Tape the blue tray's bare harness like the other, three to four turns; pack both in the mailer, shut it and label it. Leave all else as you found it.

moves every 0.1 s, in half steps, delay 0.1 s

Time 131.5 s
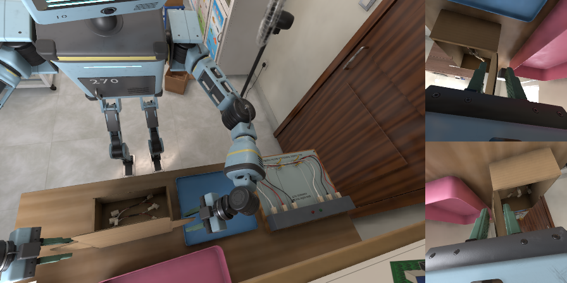C558 R433680257568571517476500597013e356643314 L513683277431570483524500403036e550642363

R502502500
L500500500
hold
R500500500500502500500
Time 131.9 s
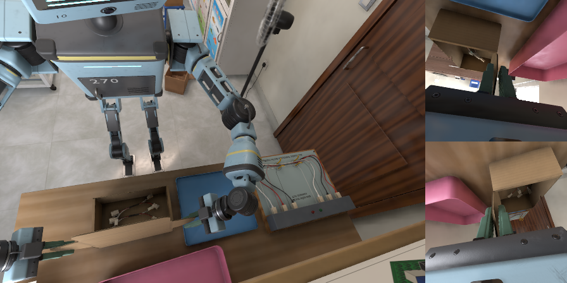C558 R433681257568571517476500597011e356643314 L513684277431570483524500403003e550641363

R498500504500510500500 L500500502500494500500
R498500508500518500500 L498500506500484500500
R498500514500534500500 L496500512500470500500
R498498520500548500500e421494528 L494502516500460500500
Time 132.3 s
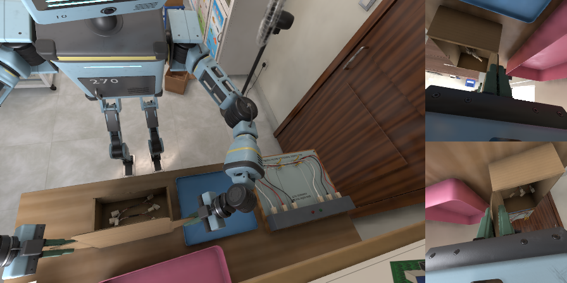C558 R433681258570571507490500600011e348645316 L512684278434570475536500407002e556642368

R501500526500554500500e423480528 L492502518500454500500
R503498526500554498500e441478523 L492502516502454500500
R507498524502552498500e456480519 L492502514502456500500e533470535
R509500522502552498500e474492513 L488502512502456500500
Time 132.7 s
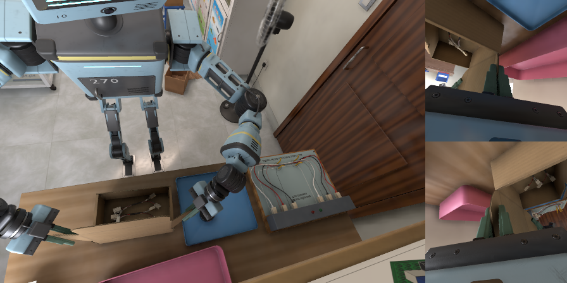C558 R433681263567571479530501595011e335640321 L510684282446570454565500424002e565639379

R513500522502550498500e488516510 L486502512502458500500
R514500520502550498500e506540506 L484502514502458500500e508492512
R516500518500554500500e524558503 L482504512504456500500e500516506
R518500516500558500500e540560497 L480504510504454500500e492536498
